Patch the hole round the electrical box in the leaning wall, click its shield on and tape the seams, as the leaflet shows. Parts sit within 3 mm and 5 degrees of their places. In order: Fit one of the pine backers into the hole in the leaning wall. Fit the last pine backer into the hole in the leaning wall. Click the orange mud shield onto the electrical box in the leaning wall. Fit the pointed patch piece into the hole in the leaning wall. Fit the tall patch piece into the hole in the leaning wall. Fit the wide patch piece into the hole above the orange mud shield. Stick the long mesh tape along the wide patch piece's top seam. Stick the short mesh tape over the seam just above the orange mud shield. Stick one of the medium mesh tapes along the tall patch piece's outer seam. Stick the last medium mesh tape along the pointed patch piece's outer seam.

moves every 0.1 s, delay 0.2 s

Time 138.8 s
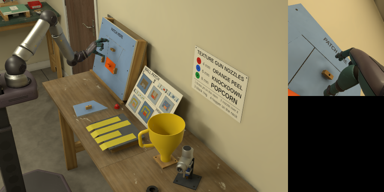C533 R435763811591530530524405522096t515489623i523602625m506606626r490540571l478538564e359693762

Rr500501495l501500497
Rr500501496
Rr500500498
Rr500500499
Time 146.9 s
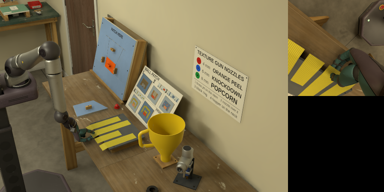C533 R427826654582534546471594483006t515536624i524556626m506558625r490540566l478539559e383697657

Rt500504500m500496500
Rt500499500i500498499m500496500
Rt500502499i499497499m501500500
Rt501508497i499495498m500499499r500500498l501500499
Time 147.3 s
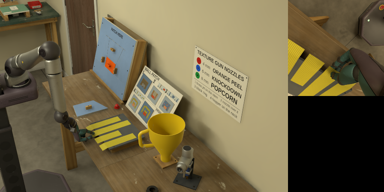C533 R427826654582534546471594483000t515538625i524552626m506553625r490540566l478539559e383697657

Rt502514495i498493497m500497497r500500497l501500497
Rt502515495i498492497m499495497
R500499501r500500497
R501493502r500500497l500500498
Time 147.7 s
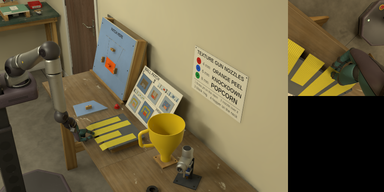C533 R427826654582534546471594484000t515539624i524551625m506552624r490540564l479539557e383697657

R504485503l500500498
R507477505r500500497l500501498
R510471507t501512496r500500497l501501498
R513466508
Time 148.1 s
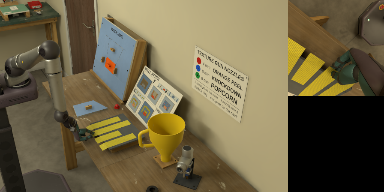C533 R428823654582534546470594484000t515540624i524551626m506552623r490540561l479540555e382694659

R515462510t501513495m500498499r500501497l500501498
R519459512
R520456513
R523453514m500497499r499501499l500501499
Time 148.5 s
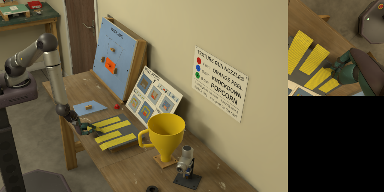C533 R432813657582534546470594483000t515540624i524551626m506552623r491540558l479541553e379685666

R525451515
R528450517
R530449518i497491497r500502499
R532448519
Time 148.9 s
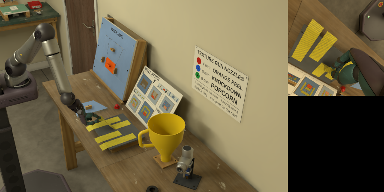C533 R439798661582534546470594483000t515541624i524551626m506552624r490541557l478542551e374675676

R534448520
R534447520
R534447520
R530449517
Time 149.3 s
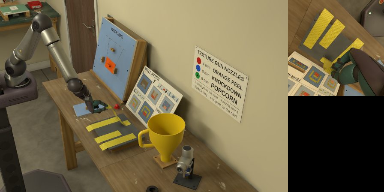C533 R452780668582534546470594483000t515541624i523550626m506553624r490543556l478542551e370669687

R525454515
R517464511
R511474507
R505485503
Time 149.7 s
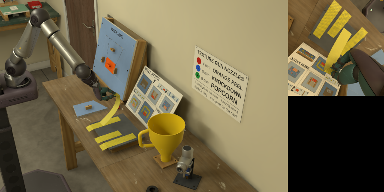C533 R460766673582534546470594483000t515541624i523550626m506553624r490543556l478542551e366666694

hold
hold
R499499500
hold
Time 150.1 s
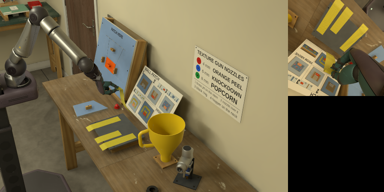C533 R462761674582534546471594483000t515541624i523550626m506553624r490543556l478542551e365665695

Ri499493497m499495498
R498496501497497501500
R496490502493491503500
R493483506489483505500
